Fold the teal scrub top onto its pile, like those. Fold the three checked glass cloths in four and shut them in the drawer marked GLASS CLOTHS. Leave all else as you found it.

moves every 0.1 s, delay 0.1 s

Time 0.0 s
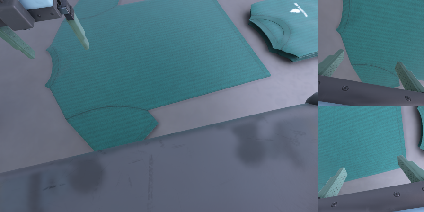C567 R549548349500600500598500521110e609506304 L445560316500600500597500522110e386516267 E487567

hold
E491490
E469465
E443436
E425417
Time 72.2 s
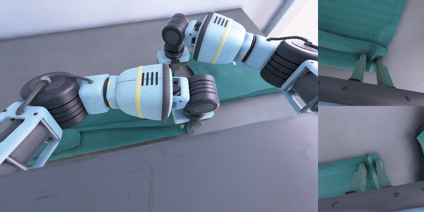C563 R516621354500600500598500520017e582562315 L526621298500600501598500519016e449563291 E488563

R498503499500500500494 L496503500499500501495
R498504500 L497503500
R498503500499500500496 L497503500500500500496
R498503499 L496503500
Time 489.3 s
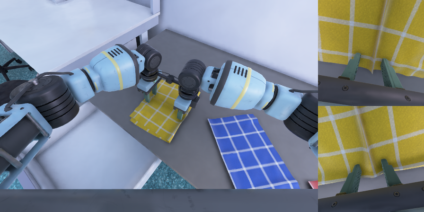C554 R528625336500600500553500585044e593566295 L493625358500600500446501416044e440560302 E500554

hold
hold
L500503500
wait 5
L500504500500500500506
hold
L500503500
hold
L500503499500500500506
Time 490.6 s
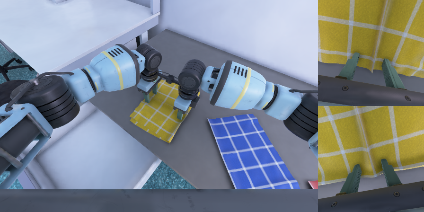C554 R528625336500600500553500585044e593566295 L493625358500600500446500416050e440560302 E500554

hold
L500504500500500500506
hold
hold
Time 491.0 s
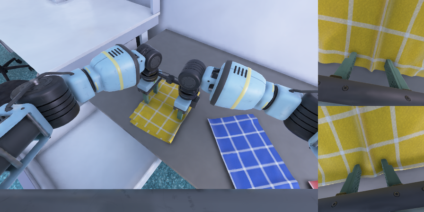C554 R528625336500600500553500585044e593566295 L493625358500600500446500416061e441560302 E500554

R500501501 L499503499
L499503499500500500507
hold
L500504500
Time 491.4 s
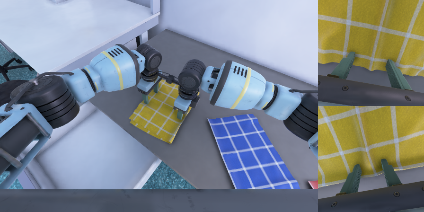C554 R528625336500600500553500585044e593566295 L493625358500600500446500416068e440560302 E500554

hold
L500503500500500500506
hold
hold
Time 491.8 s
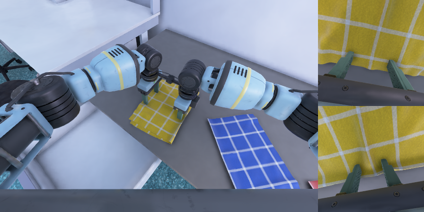C554 R528625336500600500553500585044e593566295 L493625358500600500446500416073e441560302 E500554

L499504500
L499504500500500500506
hold
hold
L500503499
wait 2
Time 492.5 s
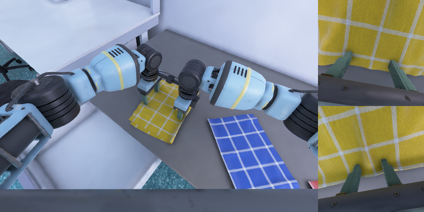C554 R528625336500600500553500585044e593566295 L493625358500600500446500416079e441560302 E500554

L499504500
hold
hold
R500501500
R500503500
R500504500 L500505500
R500505500
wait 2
R501505500499501500497 L499505500500500500495
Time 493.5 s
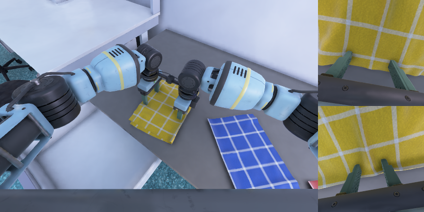C554 R528625336500600500553500585044e593566295 L493625358500600500446500416079e441560303 E500554

hold
L500505500
hold
R500505500500500500497 L500506500500500500494
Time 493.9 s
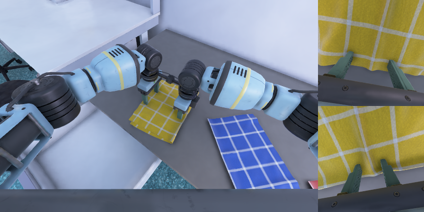C554 R528625337500600500554500584041e593566295 L493625358500600500446500416074e441560303 E500554

hold
L500505500
hold
R500505500499500500497 L500505500500500500495
hold
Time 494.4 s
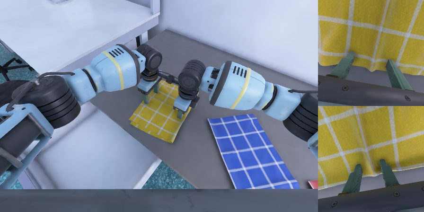C554 R528625336500600500554500584036e593566295 L493625358500600500446500416064e441560303 E500554

hold
hold
R501505500500500500497 L500506500500500500494
hold
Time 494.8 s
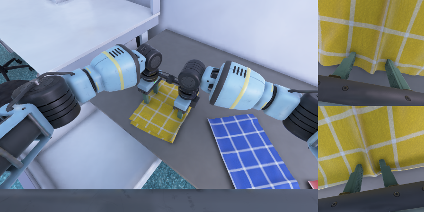C554 R528625337500600500554500584033e593566295 L493625358500600500446500416058e441560303 E500554

L500505500
hold
R500505500499500499496 L500505500500500500494
hold
hold
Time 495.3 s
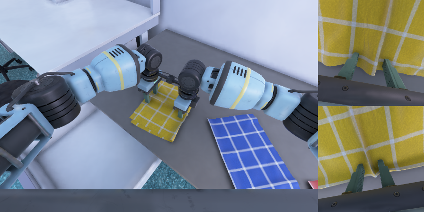C554 R528625337500600500554500584030e592566296 L493625358500600500446500416052e441560303 E500554

L500506500
R501505500500500500497 L500506500500500500494
hold
L499505500
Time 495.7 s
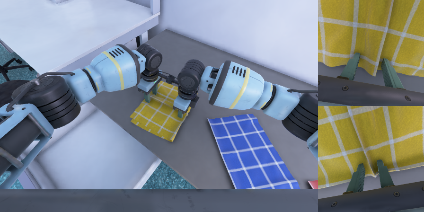C554 R528625337501600500554500584027e592566296 L493625358500600500446500416046e441560303 E500554

hold
R501505500500500500497 L500506500500500500495
hold
hold
R501506500 L500505500
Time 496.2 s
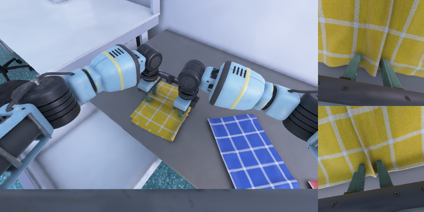C554 R528625336500600500554500584025e593566296 L493625358500600500446500416041e441560303 E500554

R501506500499500500497 L500505500500500500494
R501505500
hold
L499506501
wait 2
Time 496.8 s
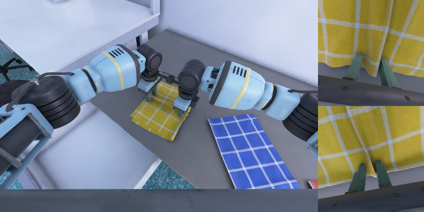C554 R528625336500600500554500584023e593566296 L493625358500600500446500416036e441560303 E500554

L500505500
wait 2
R501506500500500500497 L499505500500500500495
R501505500
hold
L500506501
